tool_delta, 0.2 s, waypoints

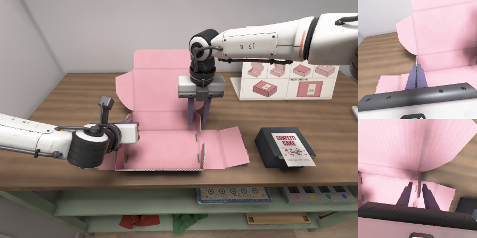R 63 419 399, 0 100 0, 100 0 2, 35. L -173 417 387, -1 59 81, 100 0 1, 2. Base. Head 0 46. Camera 1342, 0 72 70, 100 0 0

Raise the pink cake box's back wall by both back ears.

R500500500500500500465 L499499501500500500498 B500500500
